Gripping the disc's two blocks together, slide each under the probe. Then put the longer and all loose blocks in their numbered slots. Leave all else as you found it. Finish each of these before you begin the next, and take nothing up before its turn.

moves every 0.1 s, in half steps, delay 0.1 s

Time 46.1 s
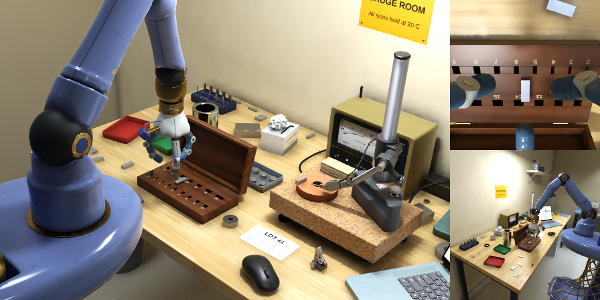C529 R473709611500600500474500597049t500465637i527516634m473516634e462581565

Rt500500503i498499499m502499499
Rt500493504i499499500m501499500
Rt500499499
Rt500501497i499499500m501499500
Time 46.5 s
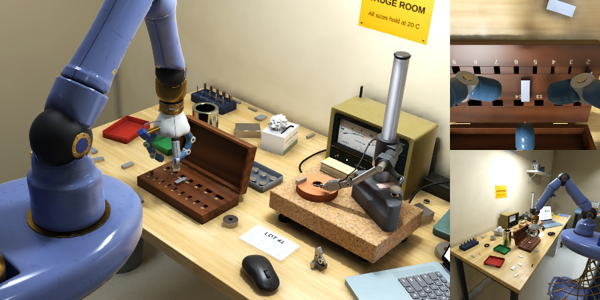C529 R473709611500600500474500597044t500468636i525515632m475514632e462581565

Rt500504496i496497498m504498498
Rt500503498i500500501m500500501
Rt500501499i498499500m502499500
Rt500501500i502501501m498501501
R502498503t500504500i498499500m502499500
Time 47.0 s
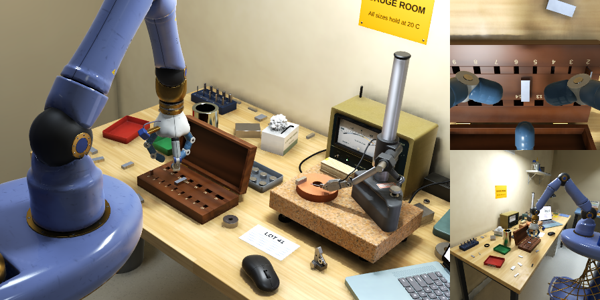C529 R473709611500600500474500597040t500471632i523513632m477513632e462581565

R518496517501498502500t500506500i496498500m504498500
R533498531t500505500
R527516526t500504500i496498500m504498500
R512532511t500503500i497498500m504498500
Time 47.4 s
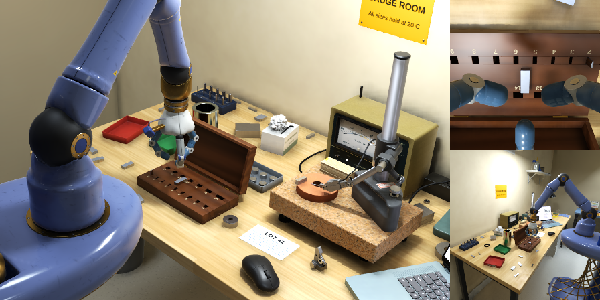C529 R477709614499600500473500596032t500476632i520512633m480512632e465583565

R502524503t500503500
R500508500t500499500m501500500
Rt500501499i496498498m503498498
Rt500501500i499500500m500499500
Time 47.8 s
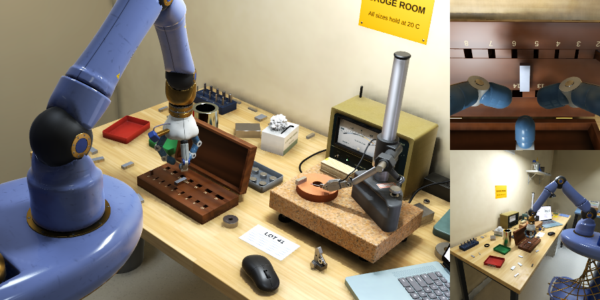C529 R478714616499600500473500596025t500479632i518510632m483510632e466586568

R501502502i498499499m502499499
R507518507500502500500t500503499i497498498m504498498
R514534514500506500500t500501500i501500501m499501501
R517542515499506498500
